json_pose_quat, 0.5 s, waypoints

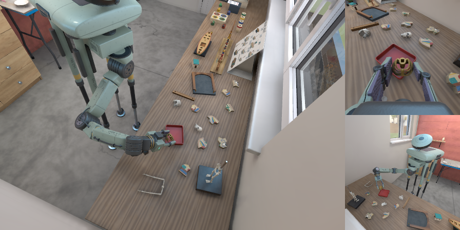R 690 -78 832, 13 79 -60, 99 -16 0, 51. Base. Camera 955 -462 1682, -34 48 -81, 73 68 10
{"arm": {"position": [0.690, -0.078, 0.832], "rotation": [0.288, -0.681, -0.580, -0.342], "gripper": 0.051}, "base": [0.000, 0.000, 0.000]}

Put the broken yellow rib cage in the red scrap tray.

{"arm": {"position": [0.686, -0.079, 0.829], "rotation": [0.288, -0.679, -0.584, -0.338], "gripper": 0.046}}
